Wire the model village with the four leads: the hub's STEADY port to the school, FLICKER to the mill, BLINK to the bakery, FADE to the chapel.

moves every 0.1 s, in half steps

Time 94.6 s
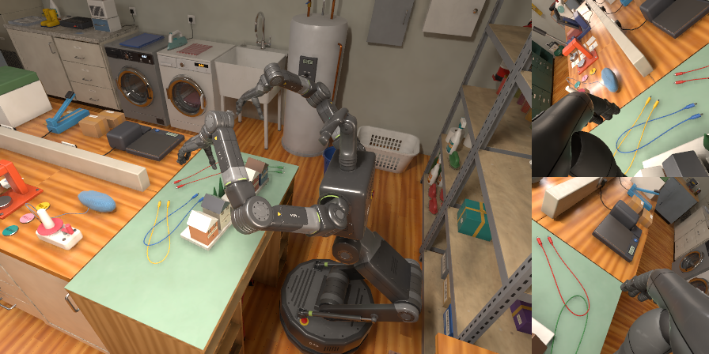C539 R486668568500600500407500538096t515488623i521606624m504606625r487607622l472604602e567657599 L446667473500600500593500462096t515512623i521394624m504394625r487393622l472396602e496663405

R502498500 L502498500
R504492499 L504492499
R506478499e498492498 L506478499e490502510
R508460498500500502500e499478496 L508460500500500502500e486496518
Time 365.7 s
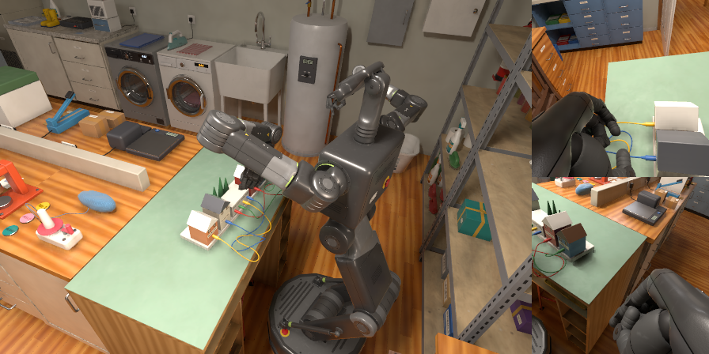C539 R588681601494591459401500515000t521544580i518548625m506544574r490540566l477539560e665654564 L482686470456590508504493600008t518469607i518436608m506457574r490460566l479461559e471611434

L507400531500486500500e555414506
L505424523500488498500e546436506
L504448516500492500500e534458505
L499476506500496500500e515482503
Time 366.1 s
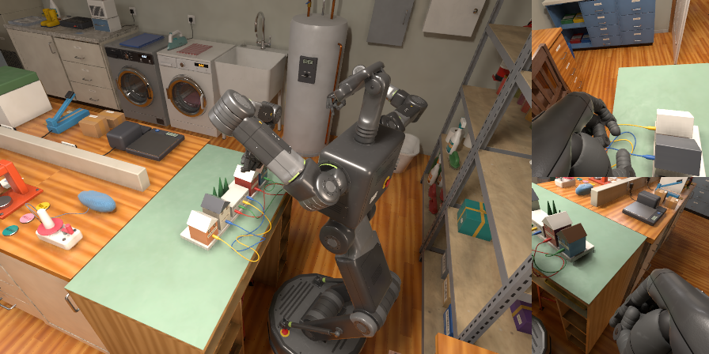C539 R589681601494591459401500515000t521544580i518548625m506544574r490540566l477539560e665654564 L484672475456590505497493600008t518469607i518436608m506457574r490460566l479461559e481597434

hold
hold
hold
hold
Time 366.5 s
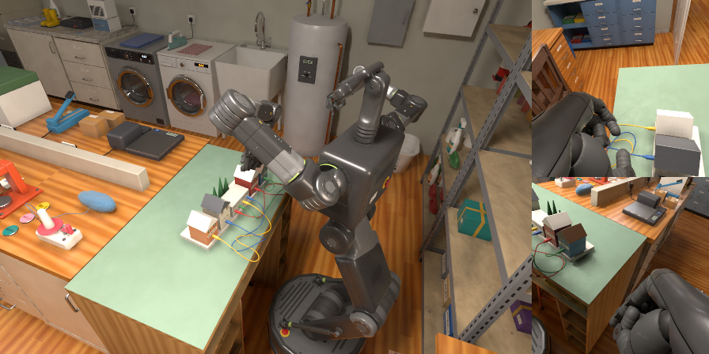C539 R588681601494591459401500515000t521544580i518548625m506544574r490540566l477539560e665654564 L483672475456590505496493600008t518469607i518436608m506457574r490460566l479461559e481597434

L500498498
hold
hold
hold
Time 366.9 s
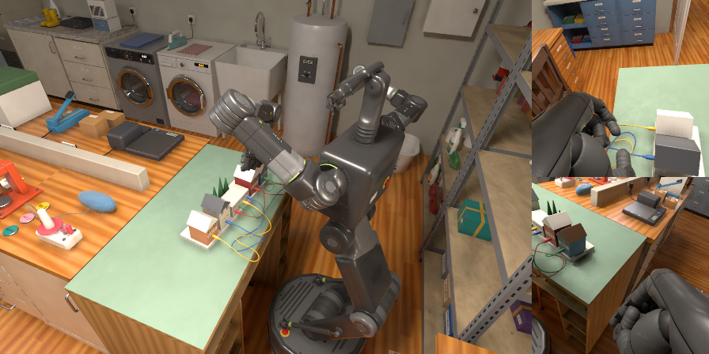C539 R589681601494591459401500515000t521544580i518548625m506544574r490540566l477539560e665654564 L483672475456590504496493600008t518469607i518436608m506457574r490460566l479461559e481597434

hold
hold
hold
hold
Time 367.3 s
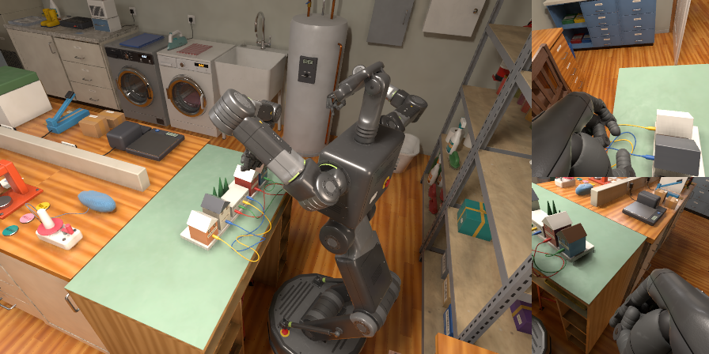C539 R588681601494591459401500515000t521544580i518548625m506544574r490540566l477539560e665654564 L483672475456590504496493600008t518469607i518436608m506457574r490460566l479461559e481597434

done
